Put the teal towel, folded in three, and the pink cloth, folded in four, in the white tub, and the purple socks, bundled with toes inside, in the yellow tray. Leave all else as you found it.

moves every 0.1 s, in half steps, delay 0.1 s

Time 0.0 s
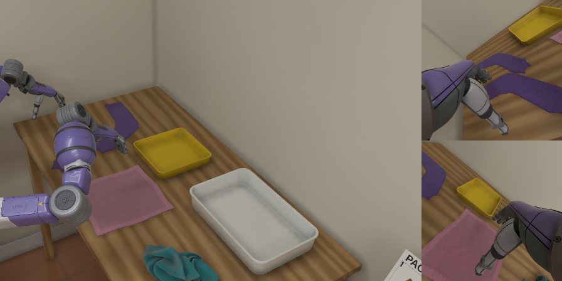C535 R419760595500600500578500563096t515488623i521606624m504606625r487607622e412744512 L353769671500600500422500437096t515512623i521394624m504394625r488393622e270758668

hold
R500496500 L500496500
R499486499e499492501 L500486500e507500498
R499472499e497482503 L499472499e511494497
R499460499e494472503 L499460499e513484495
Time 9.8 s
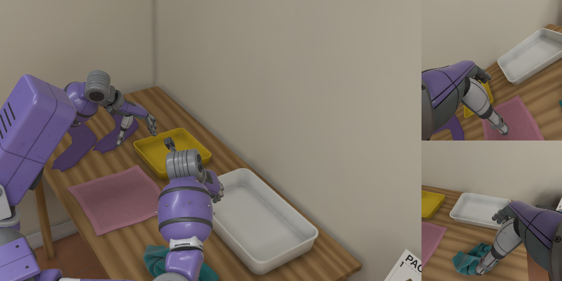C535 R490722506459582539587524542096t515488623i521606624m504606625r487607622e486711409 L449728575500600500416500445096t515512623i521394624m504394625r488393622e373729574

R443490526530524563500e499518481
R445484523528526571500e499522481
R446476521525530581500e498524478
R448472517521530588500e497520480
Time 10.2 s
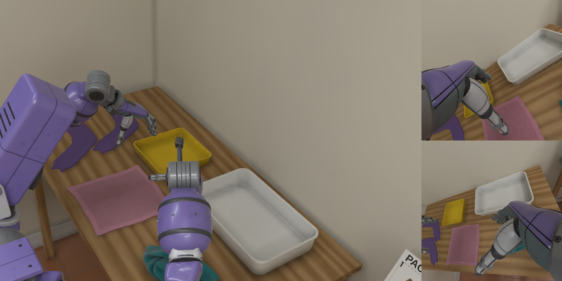C535 R477717512435543563573559534096t515488623i521606624m504606625r487607622e486716405 L449728575500600500416500445096t515512623i521394624m504394625r488393622e373729574

R452464513517532595500e496520478
R460460506513532602500e495522479
R467458503508530608500e494524477
R478458499500528614500e494522474
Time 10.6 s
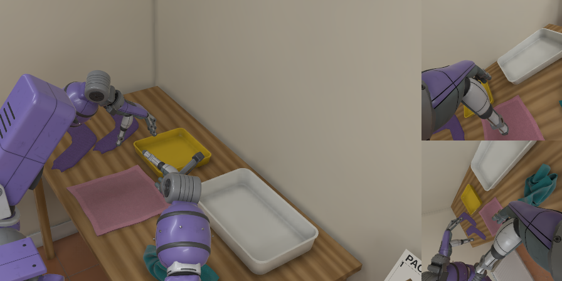C535 R468707515442486580520593530096t515488623i521606624m504606625r487607622e485720400 L449728575500600500416500445096t515512623i521394624m504394625r488393622e373729574

R488462496496526618500e493522476
R497466494493524623500e492522473
R503470490489520623500
R511476488486514628500
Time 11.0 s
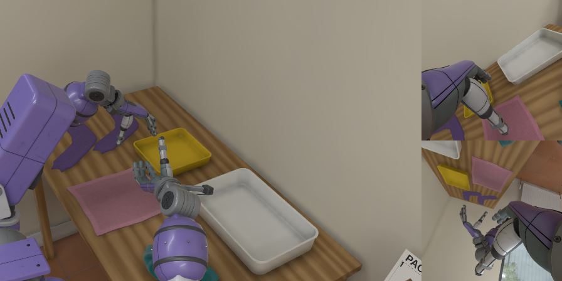C535 R468698514488457589442576529096t515488623i521606624m504606625r487607622e483724395 L449728575500600500416500445096t515512623i521394624m504394625r488393622e373729574

R516484486484510628500
R519494485482508631500
R521500486483506629500
R521506486483502629500e488520476
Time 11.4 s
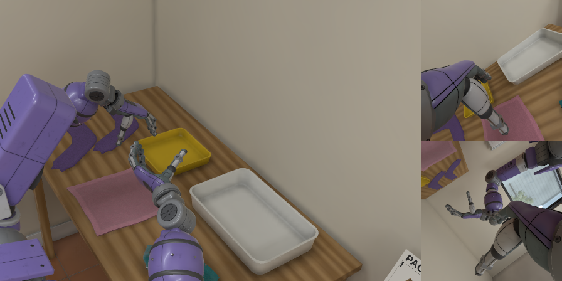C535 R474696511529479593405497530096t515488623i521606624m504606625r487607622e481727389 L449728575500600500416500445096t515512623i521394624m504394625r488393622e373729574

R522512484484500628500e487520477
R522518484486500628500e487516477
R521522486487500622500
R521526486490500621500
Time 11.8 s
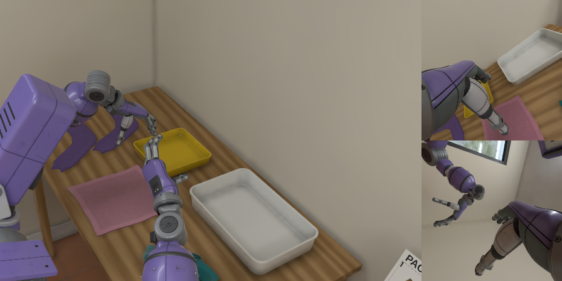C535 R479702508529522593446423535096t515488623i521606624m504606625r487607622e478730384 L449728575500600500416500445096t515512623i521394624m504394625r488393622e373729574

R521528486492502616500e488512480
R519534485493502614500e487506477
R517534484495504606500
R515536485495506602500
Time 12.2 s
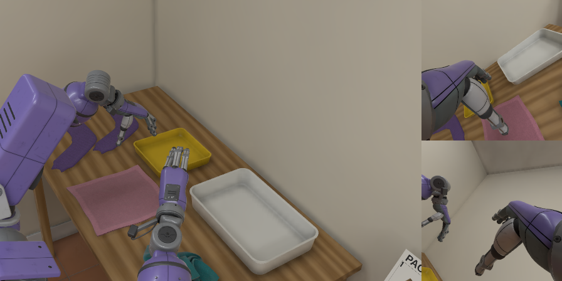C535 R482709505503541591522411540096t515488623i521606624m504606625r487607622e475731379 L449728575500600500416500445096t515512623i521394624m504394625r488393622e373729574

R515538485497508594500e489502483
R514538487498510585500
R512538486497510578500
R510538485496510571500
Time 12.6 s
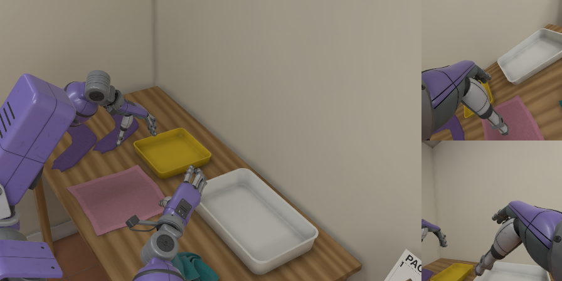C535 R485719501480537591579451537096t515488623i521606624m504606625r487607622e473732376 L449728575500600500416500445096t515512623i521394624m504394625r488393622e373729574

R508534486498512563500e493498487
R504530488499512554500
R504528488498510546500
R503524490498510538500
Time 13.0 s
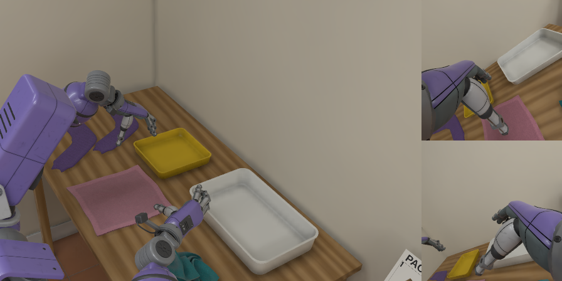C535 R485724499475529592593482531096t515488623i521606624m504606625r487607622e472732374 L449728575500600500416500445096t515512623i521394624m504394625r488393622e373729574

R502520492498508529500
R501516494498506521500
R500510496499504515500
R501504498
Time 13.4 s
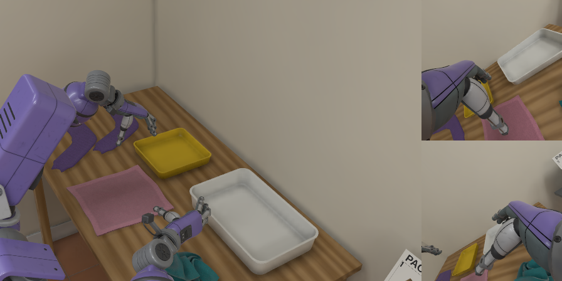C535 R486728497475526593596500526096t515488623i521606624m504606625r487607622e471733373 L449728575500600500416500445096t515512623i521394624m504394625r488393622e373729574

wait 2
R500500500
hold
Rt500505501i500495501m500494500r500494500 L503508495t500495501i500505501m500506500r500506500
Rt500511501i500489501m500489500r500489500 L505520487500502500500t500489501i500511501m500511500r500511500e487498502
Rt500511501i500488501m500488500r500488500 L511542474499506502500t500489501i500512501m500512500r500512500e483506502
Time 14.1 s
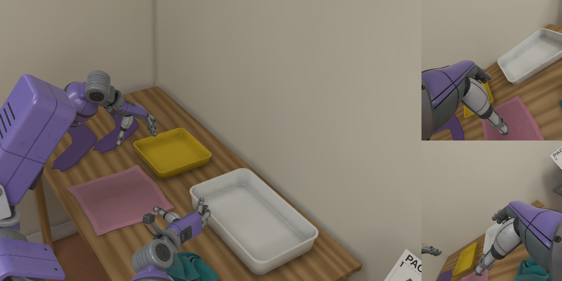C535 R486728497475526593597500526096t515490624i521603625m504603625r488604622e471733373 L449729574500600500416500445096t515510624i521397625m504397625r488396622e373730574

Rt500513500i500488500m500488500r500488500 L516564461499508502500t500487500i500512500m500512500r500512500e492522498
Rt500512500i500489500m500488500r500488500 L522582450498508504500t500488500i500511500m500512500r500512500
Rt500512500i500489500m500488500r500488500 L525588445498510504500t500488500i500511500m500512500r500512500
Rt500513500i500489500m500488500r500488500 L526590443498512504500t500487500i500511500m500512500r500512500
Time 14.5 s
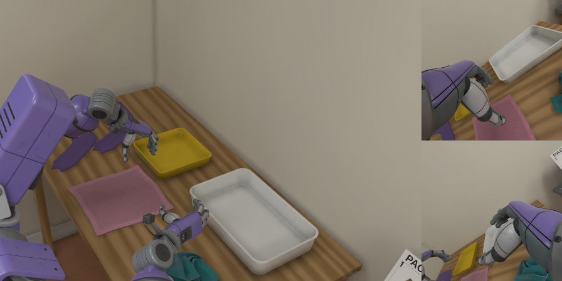C535 R486728497475526593597500526066t515506624i521587626m504588625r488588622e471733373 L453744565498600499413498450066t515494624i521413626m504412625r488412622e372736573

Rt500512500i500488500m500488500r500488500 L527594442498512504500t500499500i500500499m500501500r500506500
Rt500510500i500488500m500488500r500488500 L526592443498510504500t500489499i500505499m500502499r500505500
Rt500509500i500493500m500490500r500493500 L524590442499510502500t499500500i500502500m500502500r500502500
Rt500502500i500494500m500495500r500495500 L524590442499510502500t500496500i500505500m500505500r500504500
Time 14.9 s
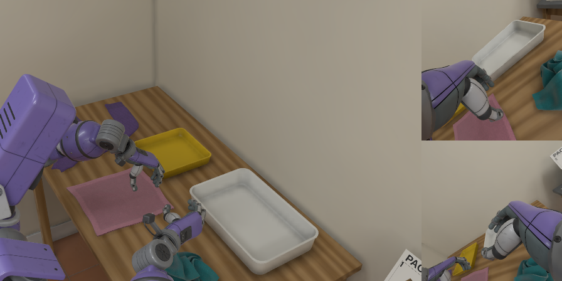C535 R486728497475526593597500526038t515520624i521573626m504573625r488573622e471733373 L459764553495600498409495458050t515484624i521420625m504418625r488421622e375747568

Rt500503500m500497500r500497500 L526592443498510504500t500499500i500504500m500504500
Rt500499500i500499500m500499500 L524590447498510504500t501493499m500501500r500502500
Rt500508499i500496499m500497499 L523586449499510502500t502479496i500511499m500505499
Rt500502500i500499500m500499500 L519570456497508501500t500498500i500501500m500501500
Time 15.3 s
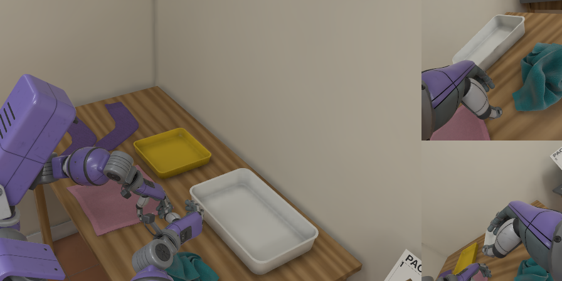C535 R486728497475526593597500526031t515523624i521569625m504569625r488569622e471733373 L465786539492600498406492466037t516477623i521426625m504423625r488424622e379757562

Rt500505499i500496499m500498499 L513550466497506501500t499505501m500502500
Rt500499500i500501500m500501500 L507528483500504500500i500495501
L503512495
hold
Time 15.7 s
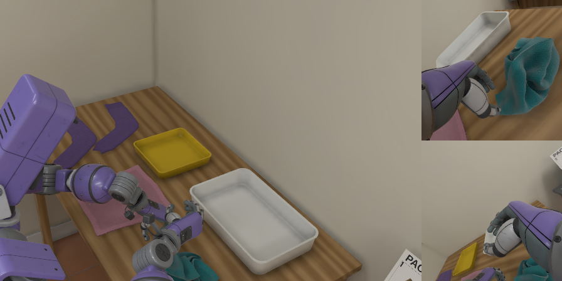C535 R486728497475526593597500526026t515526624i521567625m504568625r488569622e471733373 L466794535492600498405491469040t515480624i521425625m504425625r488424622e380760559

hold
L500506500
L500514500
L500528500
